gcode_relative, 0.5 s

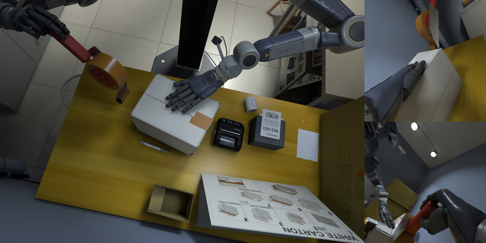R 428 -337 1101, 22 90 -37, 9 36 93, 17, tips 12 28 124, 24 60 125, 5 61 126, -10 43 55, -22 42 51. L 435 49 902, 18 -21 -96, -63 73 -28, 33, tips 55 -104 74, 27 -146 94, 4 -157 97, -18 -147 94, -40 -123 85. Base. Camera 769 33 1645, -30 1 -95, -20 98 7

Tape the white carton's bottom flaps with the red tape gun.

T1 G91 G1 X37.0 Y12.7 Z16.6 A-11.0 B1.9 C-14.2 S1.9
T1 M100 (thumb) 1.3 0.3 -0.4
T2 G91 G1 X14.6 Y-29.2 Z19.1 A-1.9 B-2.5 C7.9 S27.7
T2 M100 (index) -0.2 -0.1 0.2
T2 M100 (middle) -0.8 -0.4 -0.4
